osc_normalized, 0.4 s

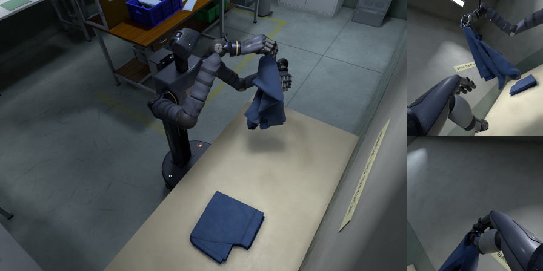R 531 43 1501, 59 48 -65, 51 41 76, 0, tips 17 47 121, 21 60 125, 3 60 125, -12 54 122, -27 57 109. L 496 333 1070, 40 -70 -59, -29 51 -81, 80, tips 15 0 124, 21 -94 125, 4 -94 125, -12 -95 121, -28 -96 106. Base. Camera 931 -851 2147, -43 47 -77, 79 61 -7

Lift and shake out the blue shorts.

[-0.134, -0.118, -0.003, 0.030, -0.028, 0.117, 1.00, 0.000, 0.000, 0.000, 0.000, 0.000, 0.000, 0.000, 0.000, 0.000, 0.000, 0.000, 0.000, 0.000, 0.000, 0.000, 0.107, -0.074, 0.044, -0.106, -0.042, -0.117, -0.67, 0.000, 0.000, 0.000, 0.000, 0.000, 0.000, 0.000, 0.000, 0.000, 0.000, 0.000, 0.000, 0.000, 0.000, 0.000, 0.000, 0.000, 0.000]
